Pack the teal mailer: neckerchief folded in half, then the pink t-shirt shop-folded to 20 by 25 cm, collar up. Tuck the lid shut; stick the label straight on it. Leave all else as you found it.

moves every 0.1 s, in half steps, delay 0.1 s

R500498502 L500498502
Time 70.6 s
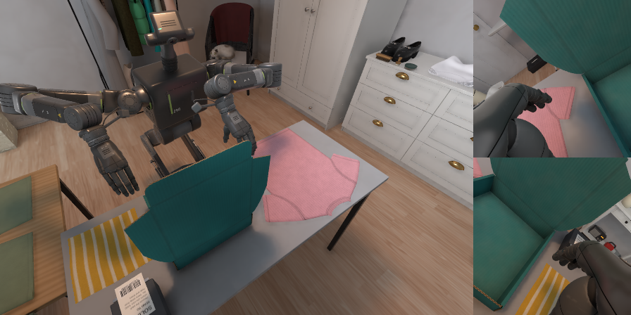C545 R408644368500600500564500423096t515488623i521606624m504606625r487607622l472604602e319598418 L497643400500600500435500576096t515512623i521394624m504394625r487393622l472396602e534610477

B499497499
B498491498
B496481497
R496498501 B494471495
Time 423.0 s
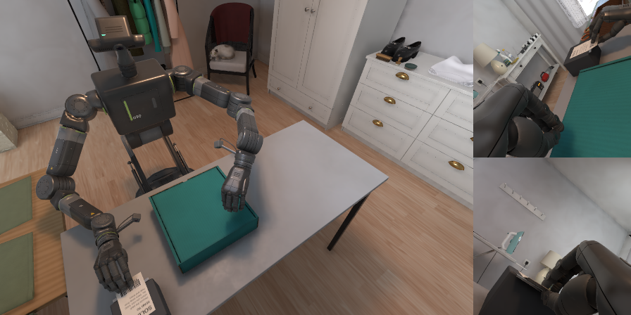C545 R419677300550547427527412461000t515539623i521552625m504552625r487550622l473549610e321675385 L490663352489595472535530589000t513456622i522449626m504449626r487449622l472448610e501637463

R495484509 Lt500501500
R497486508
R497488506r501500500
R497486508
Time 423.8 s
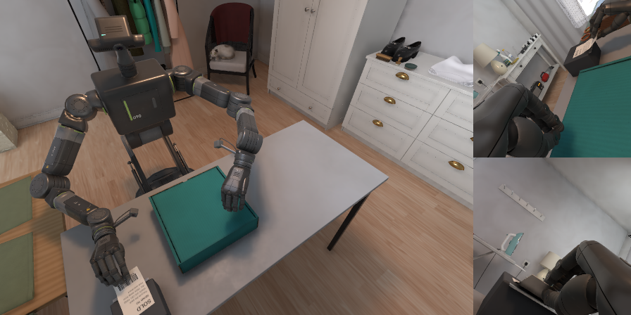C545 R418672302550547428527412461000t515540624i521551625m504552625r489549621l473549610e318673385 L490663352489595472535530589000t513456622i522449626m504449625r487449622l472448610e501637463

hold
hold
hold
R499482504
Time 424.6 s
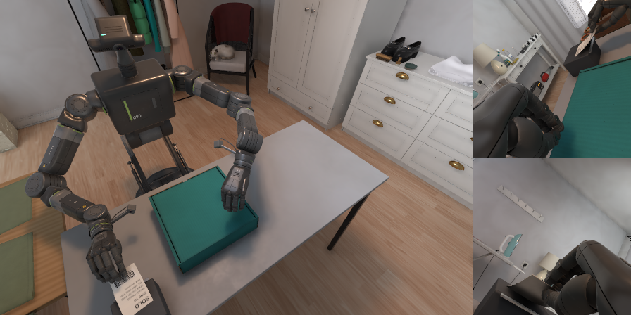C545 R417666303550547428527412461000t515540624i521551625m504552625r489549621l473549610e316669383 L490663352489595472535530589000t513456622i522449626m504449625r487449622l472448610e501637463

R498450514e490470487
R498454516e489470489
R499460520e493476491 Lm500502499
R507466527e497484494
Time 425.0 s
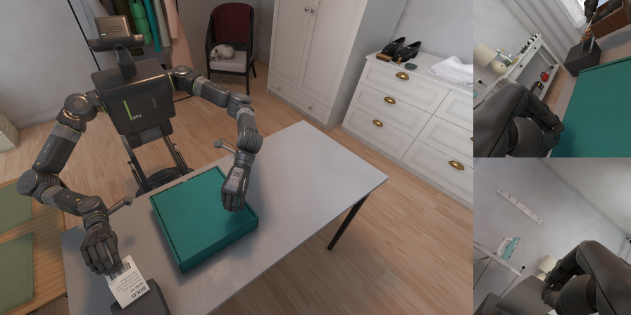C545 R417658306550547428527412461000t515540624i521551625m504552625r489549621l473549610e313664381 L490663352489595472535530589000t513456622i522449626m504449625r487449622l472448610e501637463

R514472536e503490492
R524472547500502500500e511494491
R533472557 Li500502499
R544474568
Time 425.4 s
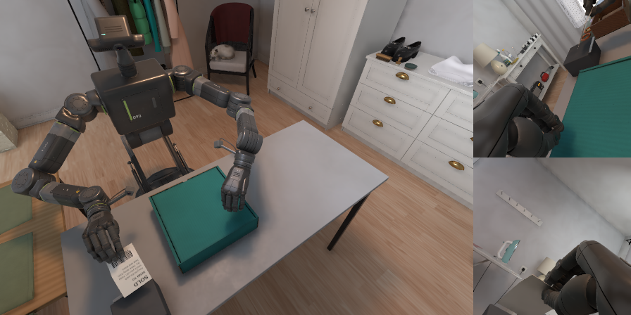C545 R420652313550547427527412461000t515540624i521551625m504552625r489549621l473549610e315662379 L490663352489595472535530589000t513456622i522449626m504449625r487449622l472448610e501637463

R549478575
R553484577502502502500
R551488577e553514493 Li499501500
R549490575e555514495
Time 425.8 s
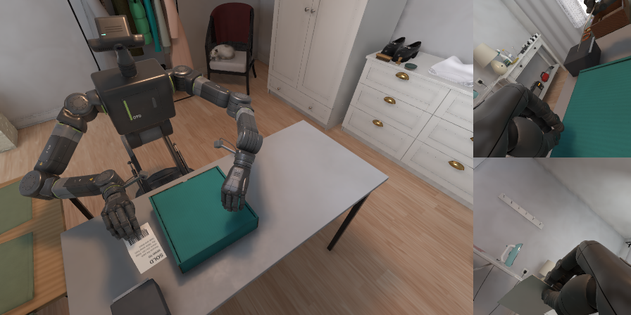C545 R430649327549548427527412460000t515540624i521551625m504552625r489549621l473549610e323665378 L490663352489595472535530589000t513456622i523449626m504449625r487449622l472448610e501637463

R546494570500502500500e555516499
R542496568e556520503
R542498568e558520503
R540498564e558518505
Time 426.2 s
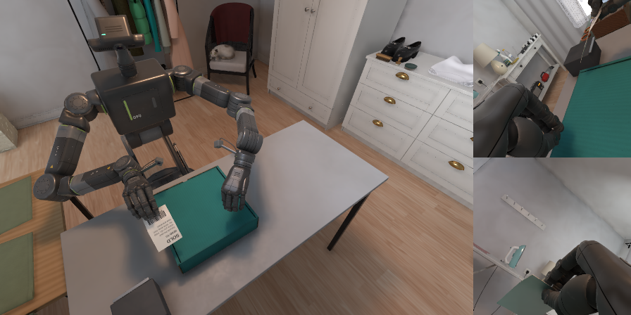C545 R439648341548548427526412460000t515540624i521551625m504552625r489549621l473549610e334669378 L490663352489595472535530589000t513456622i522449626m504449625r487449622l472448610e501637463

R541498562502502500500e560518508
R537498559e559516512
R537500557e557516513
R535500555e553514513
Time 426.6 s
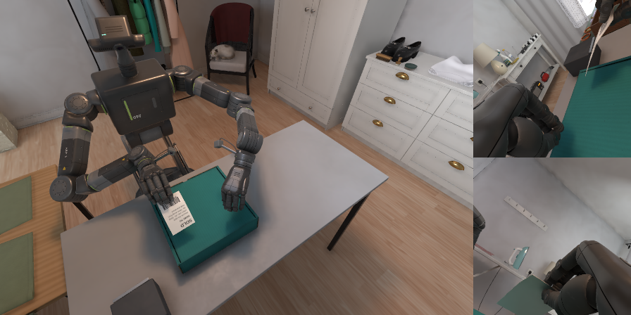C545 R447648353547549427526413459000t515540624i521551625m504552625r489549621l473549610e346672380 L490663352489595472535530589000t513456622i522449626m504449625r487449622l472448610e501637463

R532500550e551512514
R528500548500502500500e549510514
R527500544
R525500539
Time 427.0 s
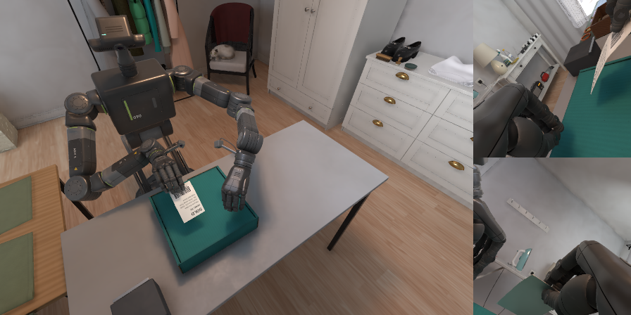C545 R453649363546549426526413458000t515540624i521551625m504552625r489549621l473549610e355674383 L490663352489595472535530589000t513456622i522449626m504449625r487449622l472448610e501637463

R522502535
R518502531502500502500
R515500526
R508498517500500500500
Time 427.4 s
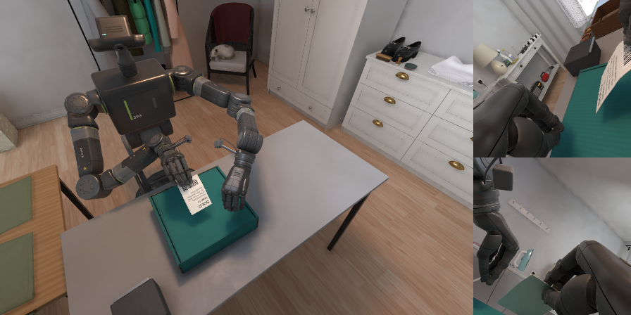C545 R458649369546550426527413458000t515540624i521551625m504552625r489549621l473549610e362676386 L490663352489595472535530589000t513456622i522449626m504449625r487449622l472448610e501637463

hold
hold
R498498500
hold
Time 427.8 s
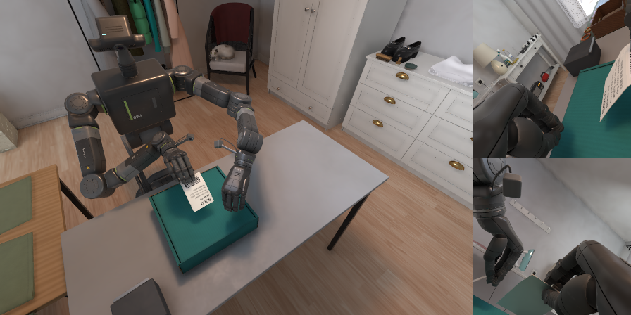C545 R459649371546550426526413458000t515540624i521551625m504552625r489549621l473549610e362676386 L490663352489595472535531589000t513456622i522449626m504449625r487449622l472448610e501637463

R498500500 L498498502500502500500
R500502500 L498498502500504500500
R500504498500502500500 L498498504500506500500t501500500
R502506496 L498498504500508500500
R502508496 L498498504502510498500
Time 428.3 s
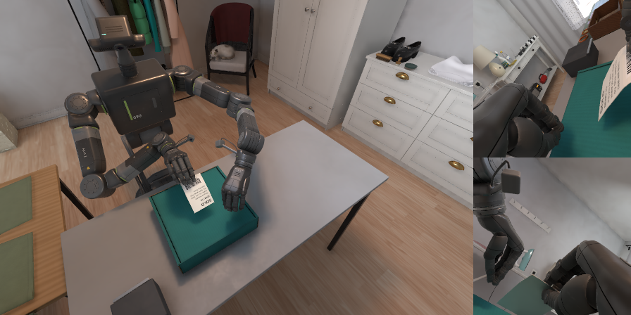C545 R459651370545550426526413458000t515540624i521551625m504552625r489549621l473549610e362677387 L490663353488595472538530587000t513457622i522449626m504449625r487449622l472448610e500637462

R502510496 L498498504502512498500
R502510496500502502500 L496496503502512498500
R503512494e500498498 L497498506502514498500
R502512496e500498498 L497498506502514498500
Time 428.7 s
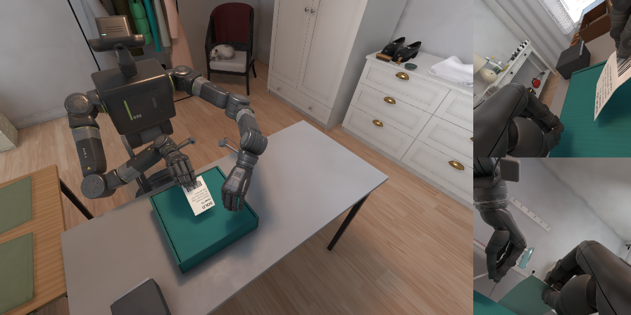C545 R460653369544550425526413457000t515540624i521551625m504552625r489549621l473549610e363677387 L490663353486596475546529584000t513457622i522449626m504449625r487449622l472448610e498637460

R503514494498502500500e498500500 L499498504500514498500
R503514494 L498498504500514500500
R503514494 L499498506502516500500
R502512496 L497498506502514498500
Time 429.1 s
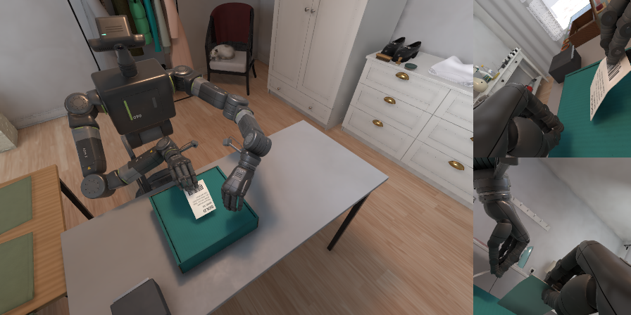C545 R461656368543549425526413458000t515540624i521551625m504552625r489549621l473549610e362677387 L490664354484596477554528579000t513457622i522449626m504449625r487449622l472448610e496636457

R502512496500502500500 L498496504502514498500
R502510496t499507497i500495498r499501500 L496498503502512498500
R502508496500502502500 L498498504502510500500
R502506496 L497498506500508500500
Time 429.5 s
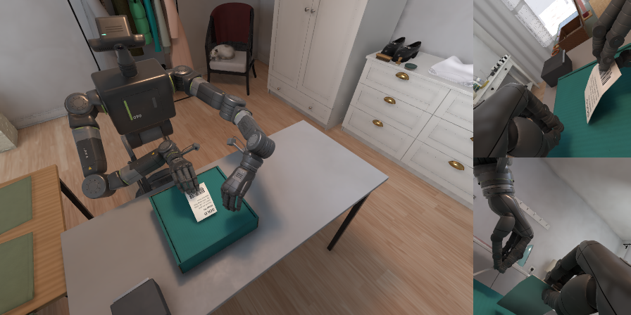C545 R462659366542550424526413458000t515540623i521551625m504552625r488550621l473549610e362678388 L490664355483596480561526575000t513457622i522449626m504449625r487449622l472448610e493634453

R502504498 L497498506500508500500
R500502498 L498498504500506498500
hold
hold
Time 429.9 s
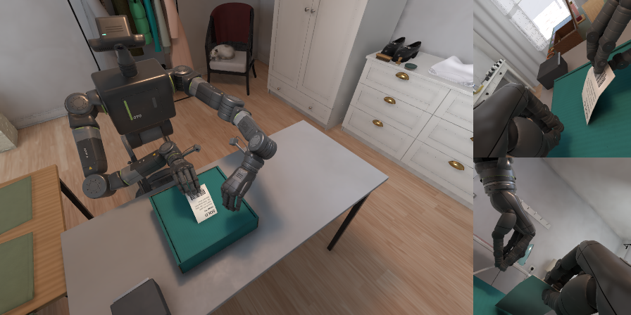C545 R462660366542550424526413458000t514540623i521551625m504552625r488550621l473549610e363678388 L490664355483597481564526572000t513457622i522449626m504449625r487449622l472448610e492633452

R498498502
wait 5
R496498499
hold
hold
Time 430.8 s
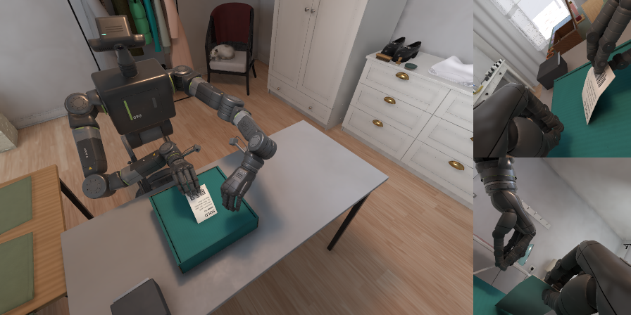C545 R462660366542550424526413458000t514540623i521551625m504552625r488550621l473549610e362678388 L490664355483597481564526572000t513457622i522449626m504449625r487449622l472448610e492633452

hold
R500500502
R499502504502502500500
R499504504
R498504504504502501500
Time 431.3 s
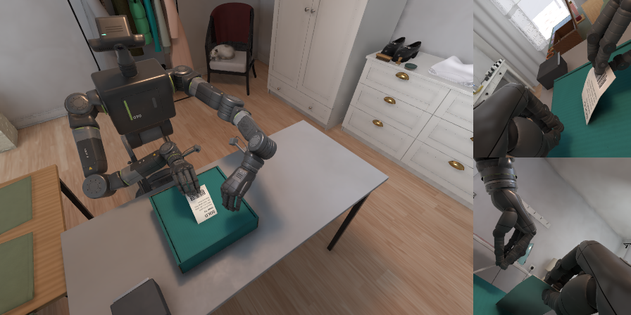C545 R462661366541551424526414457000t514540623i521551625m504552625r488550621l473549610e363679389 L490664355483597481564526572000t513457622i522449626m504449625r487449622l472448610e492633452

R498506504504502501500
R497506506506502503500
R495506507506500503500
R493506509506500503500
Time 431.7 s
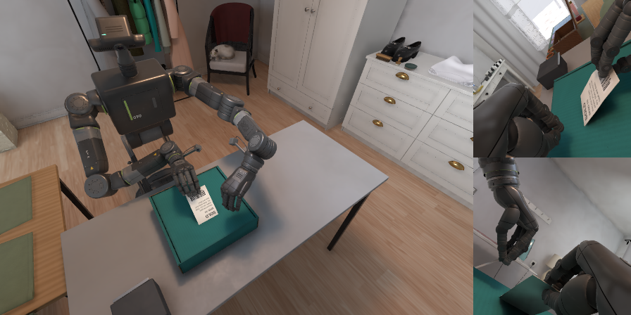C545 R462662367540554426527416453000t514540623i521551625m504552625r488550621l473549610e363680390 L490664355483597481564526572000t513457622i522449626m504449625r487449622l472448610e492633452

R493506509506500503500
R493506509507500505500
R493508509507500505500
R493510507508500503500
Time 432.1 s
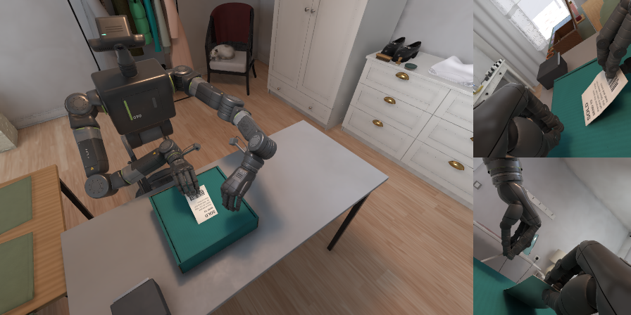C545 R461664369538558428529419449000t514540623i521551625m504552625r488550621l473549610e363681390 L490664355483597481564526572000t513457622i522449626m504449625r487449622l472448610e492633452

R495510507508500503500t501507498i499496499e502498500
R495508507508500503500
R495508505507500505500
R496508503507500505500
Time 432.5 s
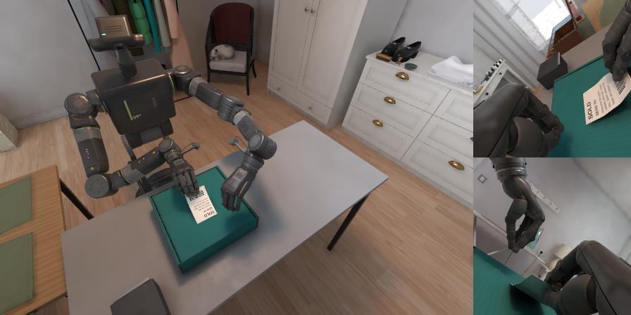C545 R460667370537563432531422445000t515540623i521551626m504552625r488550621l473549610e363681391 L490664355483597481564526572000t513457622i522449626m504449625r487449622l472448610e492633452

R498508504508500503500
R498508504508500503500
R498508504508500503500
R498506504506500503500
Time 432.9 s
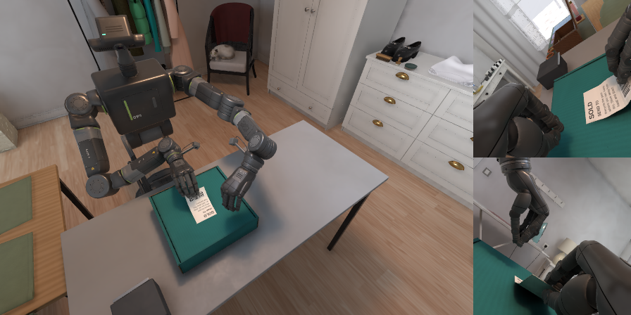C545 R460669370535568435533426441000t515540624i521551626m504552625r488550621l473549610e363681391 L490664355483597481564526572000t513457622i522449626m504449625r487449622l472448610e492633452

R498506502504500502500
R498506502504500502500
hold
R498502502502500500500
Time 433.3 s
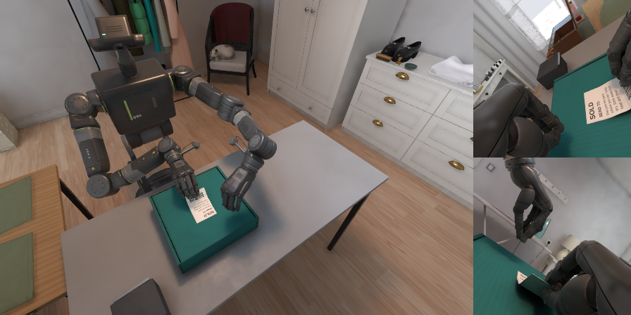C545 R459671371534570437534428439000t515540624i521551626m504552625r488550621l473549610e364682392 L490664355483597481564526572000t513457622i522449626m504449625r487449622l472448610e492633452

R498500500502500500500
hold
hold
hold
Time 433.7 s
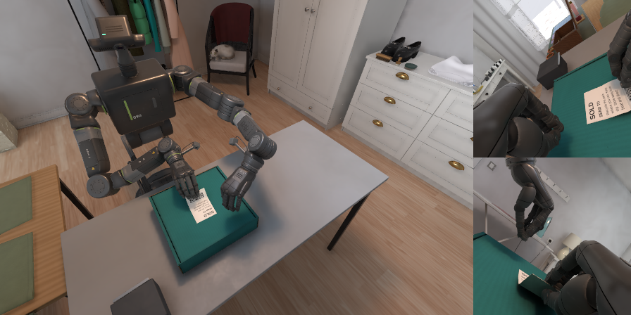C545 R459671371534570438535429439000t515540624i521551626m504552625r488550621l473549610e363682392 L490664355483597481564526572000t513457622i522449626m504449625r487449622l472448610e492633452

hold
R496498501500498500500
R496498501500496500500
R496498499500494500500
R496498499
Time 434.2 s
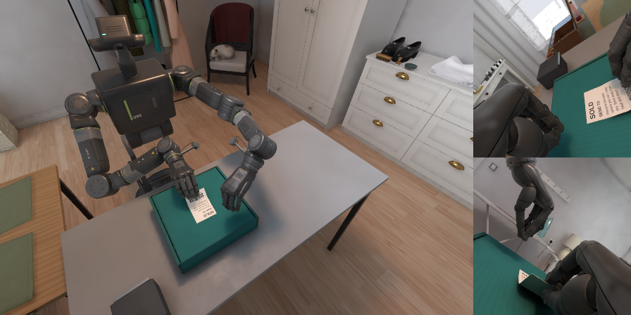C545 R459671371535571439536429439000t515540624i521551626m504552625r488550621l473549610e362682391 L490664355483597481564526572000t513457622i522449626m504449625r487449622l472448610e492633452

R496498499500496500500t500508498i500494498m501497499
hold
hold
hold
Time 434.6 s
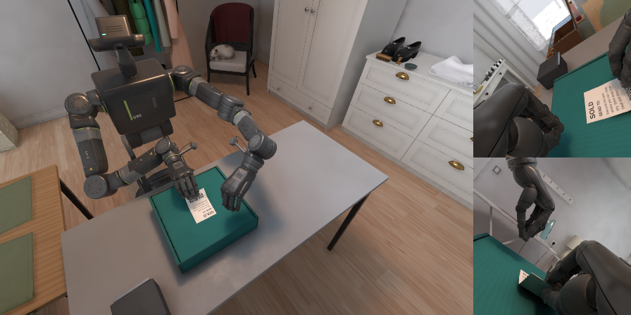C545 R459671371536571439537429440000t515540624i521551626m504552625r488550621l473549610e361682391 L490664355483597481564526572000t513457622i522449626m504449625r487449622l472448610e492633452

R498498500500498500500
hold
R498496502500496500500
R498496502500494500500
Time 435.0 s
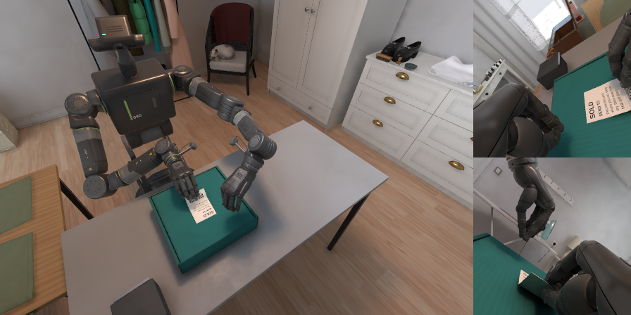C545 R459671371537571440538429440000t515540624i521552626m504552625r488550621l473549610e361681391 L490664355483597481564526572000t513457622i522449626m504449625r487449622l472448610e492633452

hold
R498498502498496500500
hold
hold
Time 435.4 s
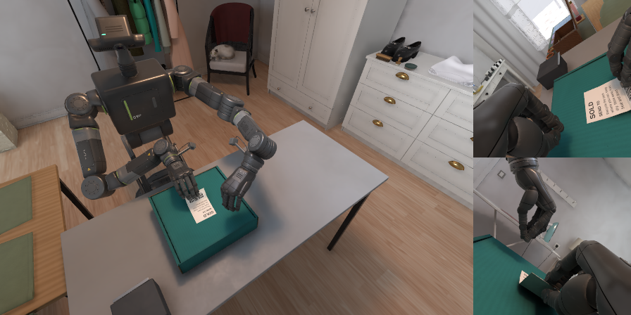C545 R459671371539570440540429442000t515540624i521552626m504551625r488550621l473549610e359681390 L490664355483597481564526572000t513457622i522449626m504449625r487449622l472448610e492633452

hold
Rt500504499i500497499m500499500
Rt501500500i500499500m500499500
Rt500499500i500501500m500501500r500501500l500501500
